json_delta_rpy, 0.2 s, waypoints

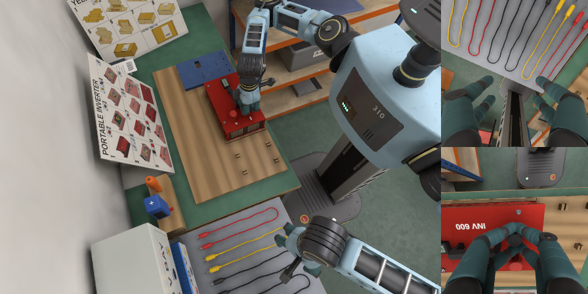R 339 -248 103, 0 0 -100, 4 100 0, 0, tips 20 -2 129, 19 6 132, -19 8 133, -19 1 127. L 420 242 183, 0 0 -100, 43 -90 0, 66, tips 18 41 131, 19 -41 131, -19 -41 131, -19 41 131. Base. Camera 578 234 896, -10 -43 -90, -93 36 -6

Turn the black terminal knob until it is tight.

{"right": {"position": {"x": -1.1, "y": 0.3, "z": 0.5}, "rotation": {"roll": 0.3, "pitch": -0.2, "yaw": 0.0}, "thumb": {"thumb_x": -1.0, "thumb_y": 1.0, "thumb_z": -2.0}, "index": {"index_x": 0.0, "index_y": -10.0, "index_z": -8.0}, "middle": {"middle_x": 0.0, "middle_y": -13.0, "middle_z": -9.0}, "ring": {"ring_x": 0.0, "ring_y": 1.0, "ring_z": -2.0}}, "left": {"position": {"x": -0.5, "y": -0.2, "z": 0.3}, "rotation": {"roll": -0.1, "pitch": -0.1, "yaw": 0.0}, "thumb": {"thumb_x": 0.0, "thumb_y": 1.0, "thumb_z": 0.0}, "index": {"index_x": 0.0, "index_y": -0.2, "index_z": 0.0}, "middle": {"middle_x": 0.0, "middle_y": -0.4, "middle_z": 0.0}, "ring": {"ring_x": 0.0, "ring_y": 0.3, "ring_z": 0.0}}, "base": {"forward": -0.1, "left": 0.0, "turn_left": 0.0}}
